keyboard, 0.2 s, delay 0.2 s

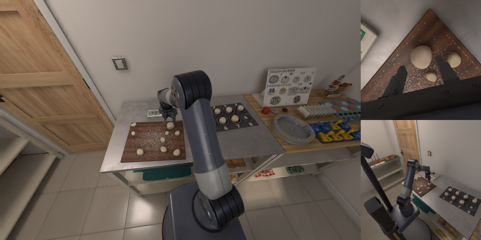R -73 620 551, 5 100 7, 89 -1 -46, 59. Base. Head -10 48. Camera 707, 0 74 67, 100 0 0

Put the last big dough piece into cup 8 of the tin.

> f15
